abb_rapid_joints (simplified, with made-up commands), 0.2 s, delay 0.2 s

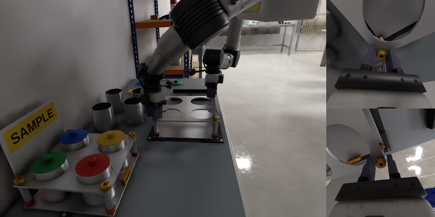R joints 0 15 -59 121 7 -108 83, 210 -29 102, 1 -1 -100, -36 -93 1, 32. L joints 69 33 -111 92 69 -60 -73, 478 171 103, 0 0 -100, -64 77 0, 32. Torso joints 538. Base. Camera 421 908 471, 3 -91 -42, -100 0 -5
T_ROB_R: MoveAbsJ [-0.3,15.3,-58.5,120.8,7.5,-107.6,82.5], v10, fine, tool0;
T_ROB_R: g_MoveTo 31.8;
T_ROB_L: MoveAbsJ [69.4,33.2,-110.7,91.6,69.0,-59.7,-72.8], v10, fine, tool0;
T_ROB_L: g_MoveTo 31.9;
Set_torso [537.5];
Set_base [0.0,0.0,0.0];

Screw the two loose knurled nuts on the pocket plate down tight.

T_ROB_R: MoveAbsJ [13.8,21.5,-73.3,121.0,19.9,-103.7,45.3], v300, fine, tool0;
T_ROB_L: MoveAbsJ [65.5,34.4,-104.6,91.8,66.4,-63.5,-28.9], v150, fine, tool0;
Set_torso [536.6];
